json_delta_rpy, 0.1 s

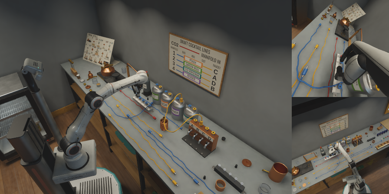R 597 438 973, 0 0 -100, -17 98 0, 9, tips 24 45 155, 25 89 157, 9 62 105, -14 57 94, -30 56 85. Base. Camera 442 -972 2029, 13 78 -61, 98 -21 -6

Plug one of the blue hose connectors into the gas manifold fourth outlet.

{"arm": {"position": {"x": 0.6, "y": -0.4, "z": 0.0}}, "base": {"forward": -1.1, "left": -11.9, "turn_left": 0.0}}
